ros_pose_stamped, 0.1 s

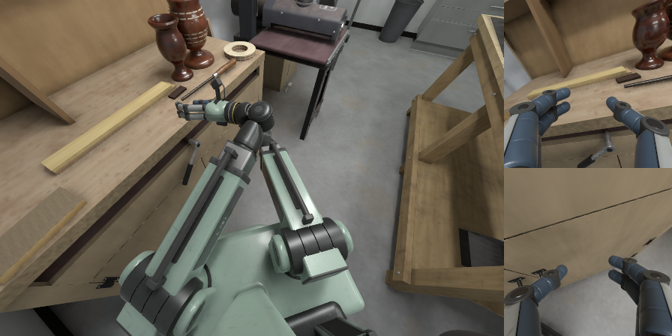R 626 -109 278, 61 31 -73, 44 -90 -1, 60, tips 0 -39 145, 12 38 146, -12 38 146. L 505 53 625, 62 76 -17, 69 -64 -35, 52, tips 0 35 145, 12 -33 146, -12 -34 146. Camera 27 -19 967, 51 -14 -85, -26 -96 0
right_pose: {position: {x: 0.6264, y: -0.1086, z: 0.2779}, orientation: {x: -0.906, y: -0.212, z: -0.356, w: 0.086}}
right_gripper: {position: 0.0598}
right_thumb: {thumb_x: 0.0000, thumb_y: -0.0391, thumb_z: 0.1453}
right_index: {index_x: 0.0115, index_y: 0.0377, index_z: 0.1465}
right_middle: {middle_x: -0.0115, middle_y: 0.0379, middle_z: 0.1464}
left_pose: {position: {x: 0.5050, y: 0.0529, z: 0.6250}, orientation: {x: -0.738, y: -0.199, z: -0.524, w: 0.375}}
left_gripper: {position: 0.0519}
left_thumb: {thumb_x: 0.0000, thumb_y: 0.0353, thumb_z: 0.1451}
left_index: {index_x: 0.0115, index_y: -0.0335, index_z: 0.1465}
left_middle: {middle_x: -0.0115, middle_y: -0.0339, middle_z: 0.1465}

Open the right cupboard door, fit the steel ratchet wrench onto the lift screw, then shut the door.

finished: true
